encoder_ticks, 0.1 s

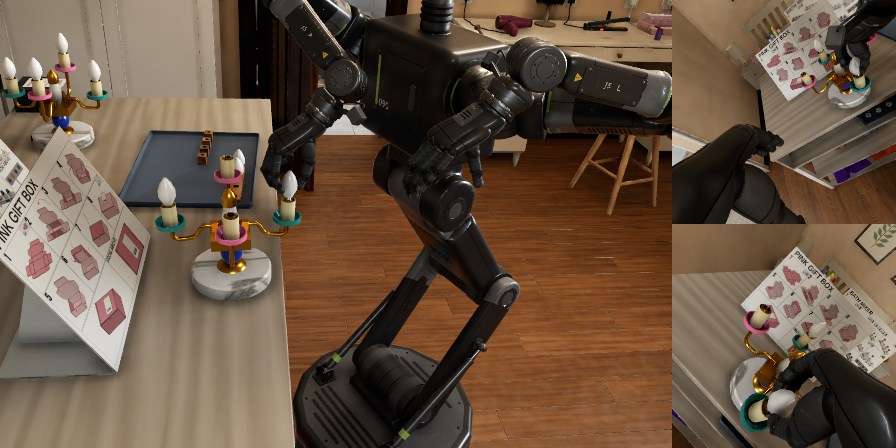R joints 126 -1 -112 118 81 -78 130, 351 48 1069, 4 -1 -100, 98 -21 4, 25, tips 15 26 124, 24 65 125, 6 66 126, -10 43 56, -22 42 50. L joints 69 120 -38 140 117 -65 9, 236 341 1183, 0 0 -100, -94 34 0, 96, tips 15 12 123, 21 -106 124, 4 -106 125, -13 -107 122, -28 -104 102. Torso joints 354. Base. Camera 888 992 1652, -48 -70 -52, -84 54 5
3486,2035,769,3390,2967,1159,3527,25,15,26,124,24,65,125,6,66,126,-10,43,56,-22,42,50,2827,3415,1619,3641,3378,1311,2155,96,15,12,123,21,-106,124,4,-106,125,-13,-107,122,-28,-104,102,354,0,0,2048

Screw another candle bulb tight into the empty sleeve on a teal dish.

3485,2036,771,3386,2974,1159,3512,10,15,32,123,23,62,125,6,62,125,-10,43,56,-21,41,51,2829,3416,1617,3640,3379,1311,2154,96,15,12,123,21,-106,124,4,-106,125,-13,-107,122,-28,-104,102,354,0,0,2048
